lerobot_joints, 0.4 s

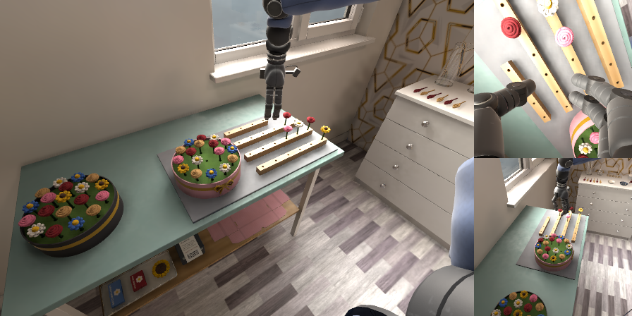R joints 126 41 -132 96 -71 25 -22, 808 -371 158, 0 1 -100, -94 33 1, 52, tips 0 -38 177, 15 37 178, -15 37 178. Torso joints 573. Base. Camera 136 -31 595, 70 -22 -68, -30 -96 0
{"j1.pos": 126.5, "j2.pos": 41.2, "j3.pos": -132.1, "j4.pos": 95.6, "j5.pos": -71.2, "j6.pos": 24.9, "j7.pos": -22.3, "grip.pos": 34, "thumb_x.pos": 0.0, "thumb_y.pos": -37.8, "thumb_z.pos": 176.6, "index_x.pos": 15.2, "index_y.pos": 36.5, "index_z.pos": 178.0, "middle_x.pos": -15.2, "middle_y.pos": 36.9, "middle_z.pos": 178.5, "t1.pos": 573.2, "forward.pos": 0.0, "left.pos": 0.0, "turn_left.pos": 0.0}

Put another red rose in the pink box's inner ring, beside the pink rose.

{"j1.pos": 124.9, "j2.pos": 41.4, "j3.pos": -136.5, "j4.pos": 85.1, "j5.pos": -70.6, "j6.pos": 26.6, "j7.pos": -39.3, "grip.pos": 34, "thumb_x.pos": 0.0, "thumb_y.pos": -37.3, "thumb_z.pos": 176.2, "index_x.pos": 15.2, "index_y.pos": 36.6, "index_z.pos": 177.6, "middle_x.pos": -15.2, "middle_y.pos": 36.8, "middle_z.pos": 178.5, "t1.pos": 574.4, "forward.pos": 0.0, "left.pos": 0.0, "turn_left.pos": 0.0}
